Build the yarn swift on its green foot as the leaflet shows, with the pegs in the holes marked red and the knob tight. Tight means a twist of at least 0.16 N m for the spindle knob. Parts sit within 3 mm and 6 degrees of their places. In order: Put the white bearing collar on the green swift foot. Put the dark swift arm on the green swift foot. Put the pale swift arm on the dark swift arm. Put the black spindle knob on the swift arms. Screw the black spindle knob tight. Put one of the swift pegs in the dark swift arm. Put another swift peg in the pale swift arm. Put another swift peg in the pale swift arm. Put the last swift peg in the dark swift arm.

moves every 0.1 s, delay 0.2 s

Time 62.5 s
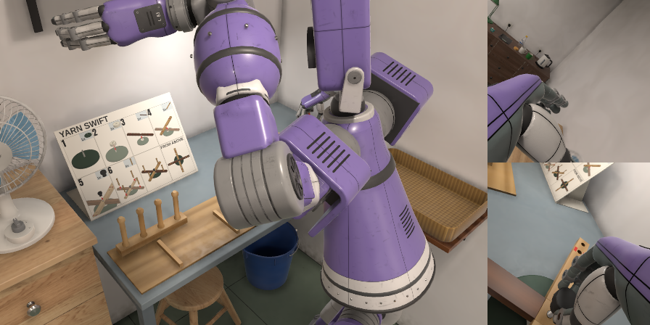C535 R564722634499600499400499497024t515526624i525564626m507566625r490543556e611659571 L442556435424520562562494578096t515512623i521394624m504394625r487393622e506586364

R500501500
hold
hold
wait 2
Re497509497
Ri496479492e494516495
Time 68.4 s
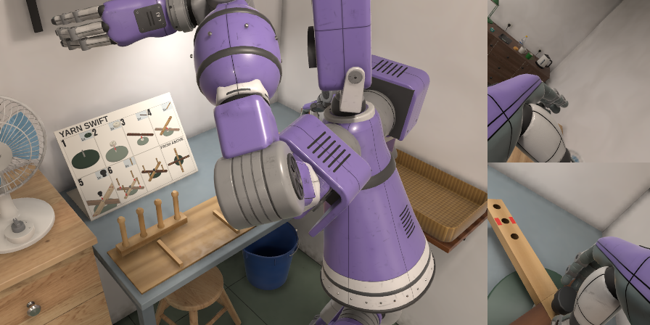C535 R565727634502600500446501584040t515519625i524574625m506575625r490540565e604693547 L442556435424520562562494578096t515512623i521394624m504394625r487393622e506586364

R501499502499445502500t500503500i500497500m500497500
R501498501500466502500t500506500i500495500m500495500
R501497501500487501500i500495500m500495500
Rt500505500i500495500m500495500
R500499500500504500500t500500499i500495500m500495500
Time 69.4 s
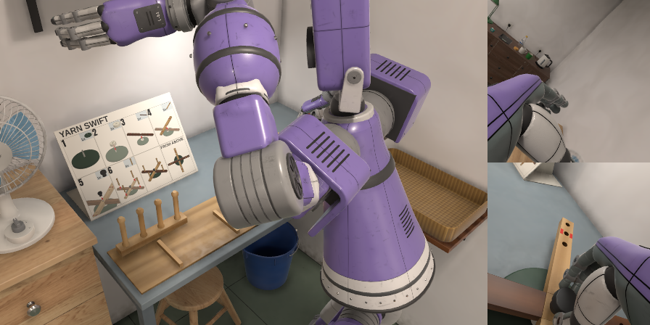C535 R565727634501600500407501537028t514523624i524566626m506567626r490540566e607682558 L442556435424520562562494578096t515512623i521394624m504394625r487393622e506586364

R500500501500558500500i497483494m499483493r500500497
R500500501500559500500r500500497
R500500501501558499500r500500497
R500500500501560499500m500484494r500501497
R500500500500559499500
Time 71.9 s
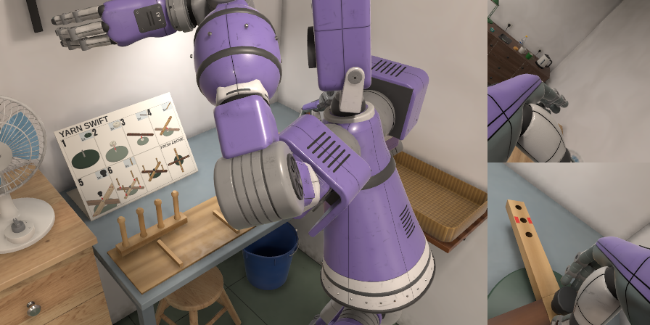C535 R565727634502600500430501572040t515519624i524574625m507575626r490540565e608689550 L442556434424520562562494578096t515512623i521394624m504394625r487393622e506586364

R501497501500465502500t500505500i500495500m500494499
Rm500495500
Rt500504500i500495500m500496500
R500500500t500504500i500495500m500496500
Ri499495500m499500500
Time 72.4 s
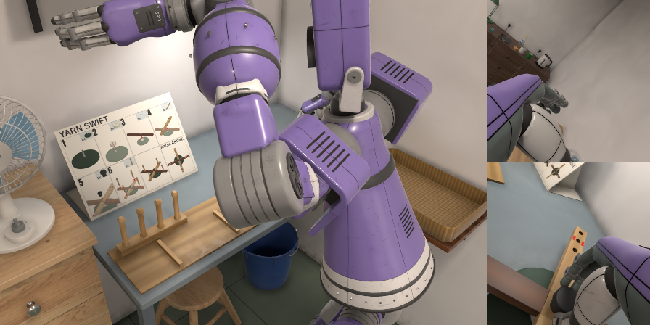C535 R565727634500600500400500508032t515523624i524570625m507570625r490540566e604675565 L442556435424520562562494578096t515512623i521394624m504394625r487393622e506586364

Rt500504499i499497499m500497499
R500500500500504500500t501517496i498492498m500492497r500500498
R500501500500523499500t502523493i498489497m500489496r500500497e511518482
R500501500500543499500
R501501500500555500500t502525492i498488496m499489496r500500497
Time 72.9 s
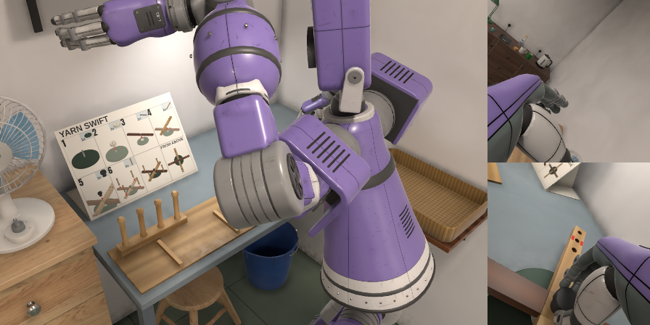C535 R565727634500600500401500513026t515525624i524566625m507567625r490541565e604675564 L442556435424520562562494578096t515512623i521394624m504394625r487393622e506586364

R501501500500558501500t503527491i498486496m499487496r500500497e504532465
R500501500501560500500t503530489i498484495m499485495
R500501500501560500500t504531488m500484494r500500497
R500501500500560499500
R500501500500558499500i497484495r500501497
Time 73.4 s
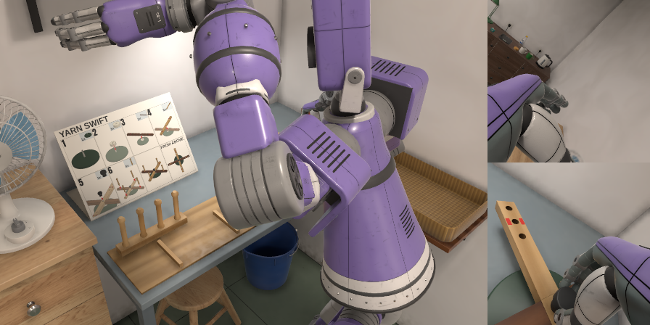C535 R565727634500600500455500589025t515527624i524566625m506567625r490541560e608690548 L442556434424520562562494578096t515512623i521394624m504394625r487393622e506586364

R500501500500558499500
R500501500500559499500
R500501500499560499500r500501499
R500501500499559499500
R500501500499559499500
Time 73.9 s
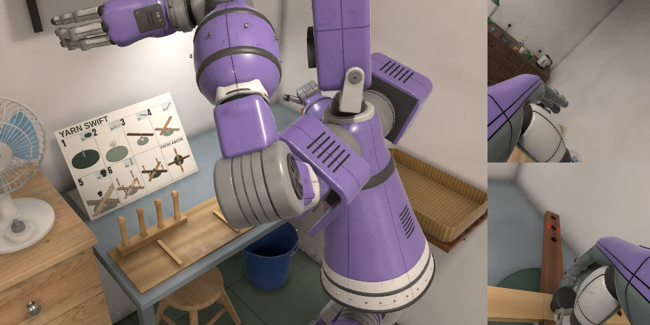C535 R565727634499600500554500584025t516527624i524566625m507567625r490542557e585697545 L442556434424520562562494578096t515512623i521394624m504394625r487393622e506586364

R499501500500554499500t502524492i499488496m499489496
R499500499500534499500t501508498i500496499m500496499
R499500499500510499500t500499500i500501500m500501500
R500501500500479500500i499501500m500501500
R500501500500456501500t500499500i499502500m500502500
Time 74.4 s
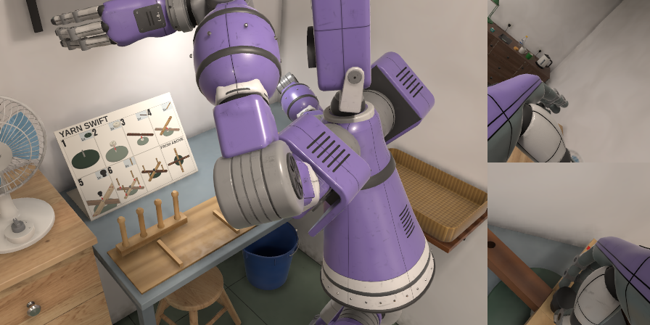C535 R565727634500600500599500517026t515526624i525567625m507567625r490542556e563683557 L442556435424520562562494578096t515512623i521394624m504394625r487393622e506586364

R500500499500445500500t500498500i500502500m500502500
R500500500500441500500t500494500i500505500m500505500r500499502e551528475
R500500500500441500500i500507500m500506500r500499505
R501499500500441501500i500505500m500503500r500499505
R501498500500441501500t500499500i500501500r500499506
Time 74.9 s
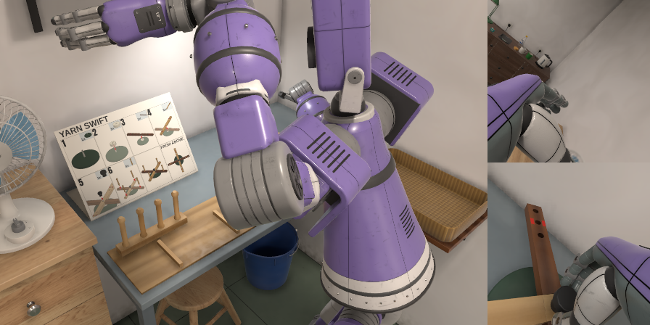C535 R565727634500600499556500583036t516521624i524572626m507572626r490542557e577695547 L442556434424520562562494578096t515512623i521394624m504394625r487393622e506586364

R501499501500441501500r500499505
R500499501500442501500
R500499501500441502500
R500498501500440502500r500500501
R501498501500442502500
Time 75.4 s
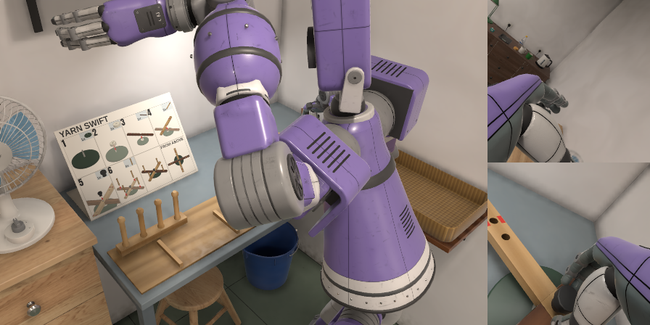C535 R565727634502600499456502590041t516519624i524574626m507574626r490540565e603694546 L442556434424520562562494578096t515512623i521394624m504394625r487393622e506587364

R501498501500441502500e492466537
R500499501500446502500t499503500i500496500m500497500
R499498501500464502500t499505500i500494500m500495500
R500498501500487501500i500494500m500495500
Rt500504500i500494500m500494500
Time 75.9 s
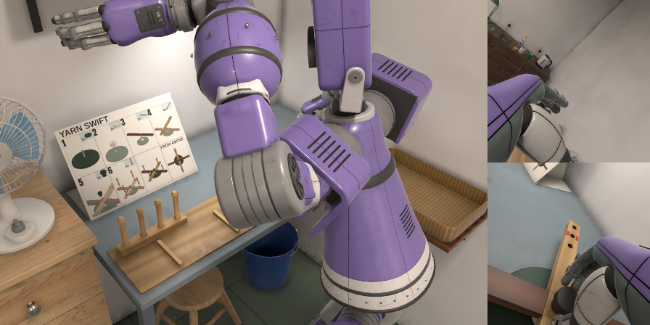C535 R565727634500600500401500513037t515520624i524572626m507573626r490540566e606678562 L442556435424520562562494578096t515512623i521394624m504394625r487393622e506586364

R501499500500504500500t500504500i500494500m500494500
R500500500500523499500t500504500i500499500m500497500
R500501500500543499500t501506499i499495499m500496498
R501501499500555500500t502518495i498490497m499491496r500500497e519533462
R501501499500559501500t504529490i497484495m499486494
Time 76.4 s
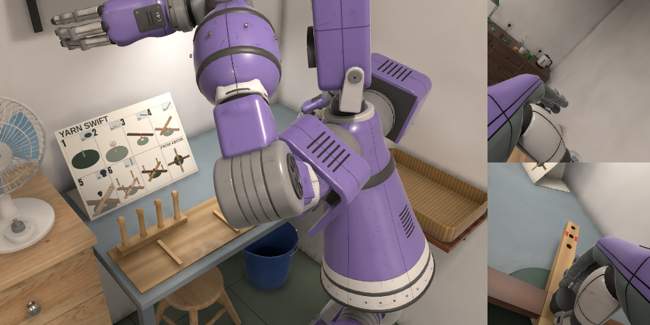C535 R565727634501600500404501528028t514524625i524567626m507567626r490540566e606677562 L442556435424520562562494578096t515512623i521394624m504394625r487393622e506586364

R500500499500560501500t505531489i497482494m499484493r500500497
R500500500501560500500t505531489i497481494m499482493r500500497e475527477
R500500500501560499500r500500497
R500500500500559499500r500500497
R500501500500559499500t504531488m500484493r500500497
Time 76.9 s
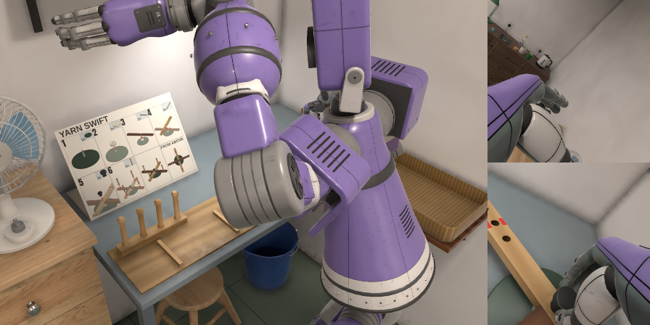C535 R565727634500600499464501593025t514526624i523566626m506567625r490540562e607692546 L442556435424520562562494578096t515512623i521394624m504394625r487393622e506586364

R500501500500558499500
R500500499500558499500r500501498
R499501499500559499500
R499501500500560499500
R499500500499555499500t503524492i499486495m500488495r500501499
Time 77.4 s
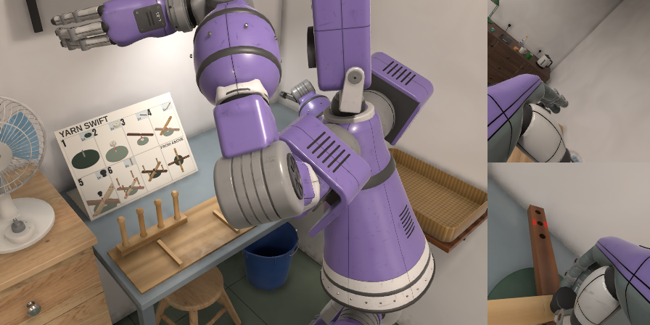C535 R565727634499600500570501572025t515526624i523566626m506566625r490541558e580695547 L442556435424520562562494578096t515512623i521394624m504394625r487393622e506586364

R499500499499536499500t501509498i500495499m500496499r500500499
R499500499500511499500t501500500i500501500m500501500r500499500
R499500499500480500500t501499500i499502500m500501500r500499501
R500500500500457500500t501498500i499502500m500501500e533533475
R500501500500444500500t500498500i499502500m500502500
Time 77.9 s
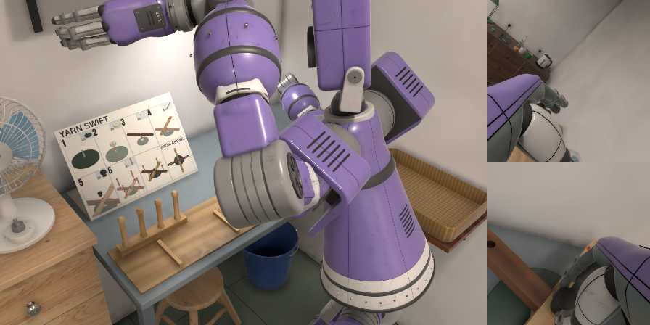C535 R565727634500600500598500521028t514524624i524568626m506568626r490541557e564683558 L442556435424520562562494578096t515512623i521394624m504394625r487393622e506586364

R500500500500442500500t500495500i500505500m500505500r500500501
R500500500500441500500t500495500i500506499m500507499r500500505
R501499500500441501500i501504499m500505499r500499506
R501500500500441501500t500499500m500502500r500500506e557497495
R501499501500441501500
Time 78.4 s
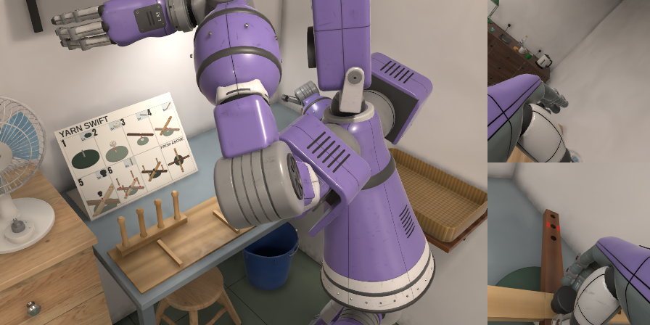C535 R565727634501600499537500593040t515519624i523574625m506574625r490540561e584697546 L442556435424520562562494578096t515512623i521394624m504394625r487393622e506586364

R501499501500442501500m500499500r500500502
R501499501500442502500
R501499501500443502500r500500501e522472524
R502499502499442502500i500499500
R501499502499442501500
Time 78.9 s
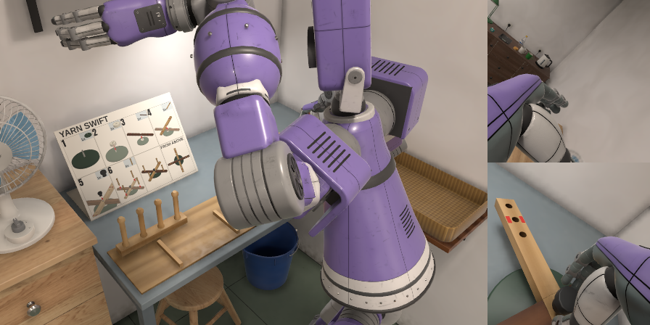C535 R565727634502600500438501579041t515519624i524575625m506575625r490540566e609690548 L442556435424520562562494578096t515512623i521394624m504394625r487393622e506586364

R501498503500446501500t500503500i500498500m500498500
R501498502500466502500t500505500i500496500m500495500
Ri500496500
Rt500504500i500496500m500495500
Rt500504500i500496500m500495500
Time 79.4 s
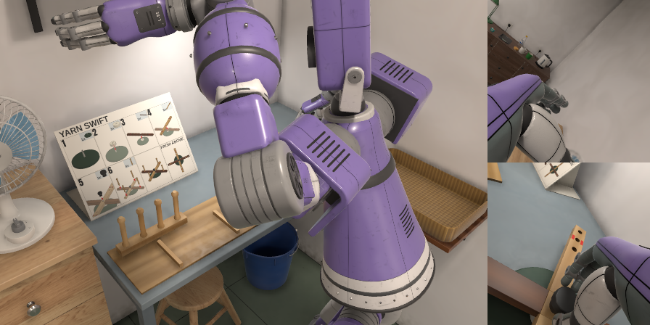C535 R565727634500600500400500508034t515522624i524572625m506571625r490540566e605674564 L442556435424520562562494578096t515512623i521394624m504394625r487393622e506586364

Rt500504500i500496500m500495500
Rt500499500i500501500m500499500
R500500500500504500500t501511497i499495499m500495498r500500499
R500500500500523499500t502524492i498490497m500489495r500500497
R500500500500544499500t503532488i498485495m500485493e524528468
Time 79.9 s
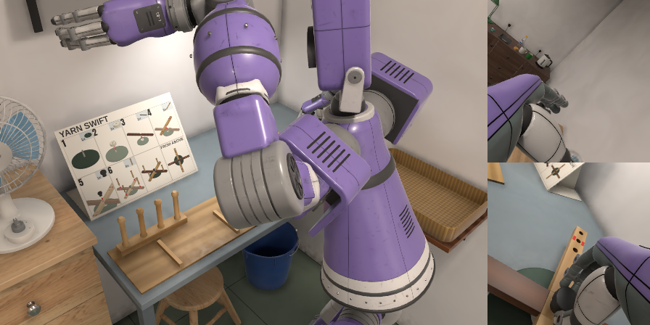C535 R565727634500600500400500508029t515524625i524569625m506568626r490540566e605674565 L442556435424520562562494578096t515512623i521394624m504394625r487393622e506586364

R500500499500555500500r500500497
R500499499500559501500t504531489i498485496m499485494r500500497e507530466
R500500500500559501500m499484494
R500500500500558500500r500500497
R499500500500559499500
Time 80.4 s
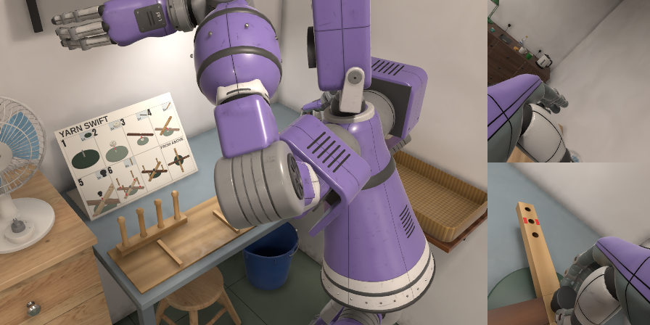C535 R565727634500600499438501578025t514527624i524567625m506567625r490540561e612686551 L442556435424520562562494578096t515512623i521394624m504394625r487393622e506586364

R499500500500560499500r500501497
R499500500500559499500
R499500500500560499500
R499500501499558499500i498485495r500501498
R499500501499558499500
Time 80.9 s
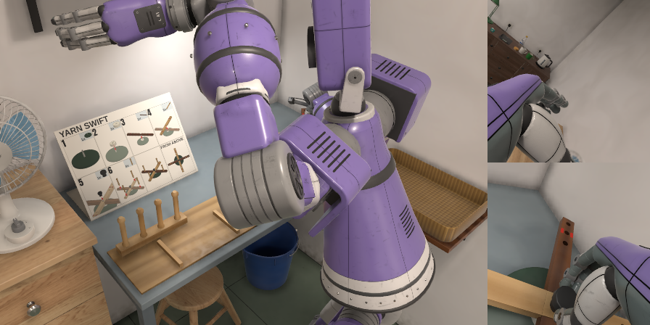C535 R565727634499600500526500596025t515527624i524567625m506567625r490541558e594696545 L442556435424520562562494578096t515512623i521394624m504394625r487393622e506586364

R499500501499558498500
R499500500499555498500t503524492i498489497m499489496r500501500
R499499500499536499500t501509498i499497499m500496499r500500501
Rt501500500i500501500m500501500
Rt501499500i500501500r500499500
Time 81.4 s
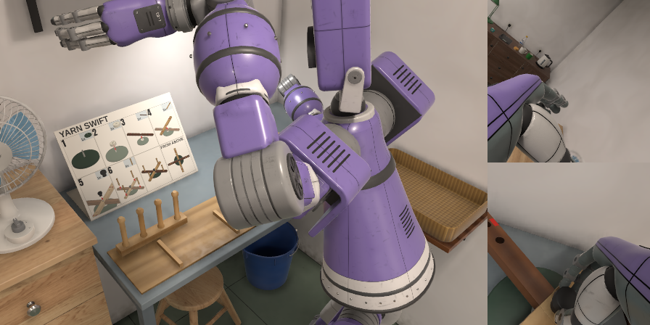C535 R565727634499600500598500522025t514527624i524567625m506567625r490543556e567686556 L442556434424520562562494578096t515512623i521394624m504394625r487393622e506586364

R500500499500496500500t501498500i500502500m500501500
R500500500500477500500t501498500i500502500m500502500
R500501500500456500500t501494500i500505500m500505500r500500502
R500501499500445500500i500506500m500506500r500499505
R500500499500443500500t500497500i500503500m500504500r500499505e552524477
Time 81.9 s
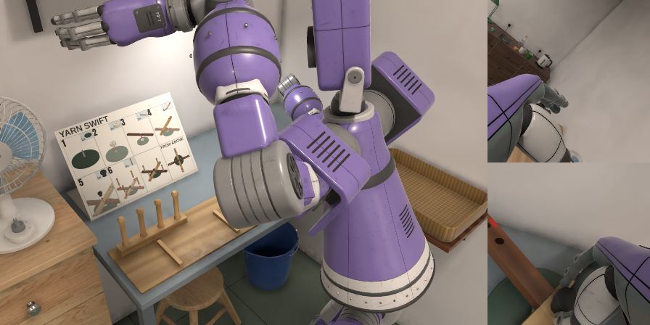C535 R565727635500600500593500537032t514523624i524570625m506570626r490542556e567685556 L442556435424520562562494578096t515512623i521394624m504394625r487393622e506586364

R501499500500441500500i500501500r500499506
R501500500500441500500r500499505
R501500500500441501500
R500500500500441501500
R501499501500441501500
